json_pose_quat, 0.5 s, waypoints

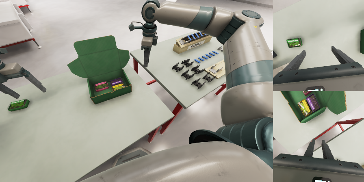R 593 -243 176, 0 0 -100, 85 -53 0, 30. L 613 420 125, 0 0 -100, 1 -100 0, 116. Base. Camera 127 -23 554, 58 -20 -79, -32 -95 0
{"right": {"position": [0.593, -0.243, 0.176], "rotation": [0.000, -0.874, -0.486, 0.002], "gripper": 0.030}, "left": {"position": [0.613, 0.420, 0.125], "rotation": [0.000, 1.000, 0.005, -0.002], "gripper": 0.116}, "base": [0.000, 0.000, 0.000]}

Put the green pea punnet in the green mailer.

{"right": {"position": [0.593, -0.242, 0.177]}, "left": {"position": [0.643, 0.550, 0.114], "rotation": [-0.002, 1.000, -0.015, 0.001], "gripper": 0.122}}
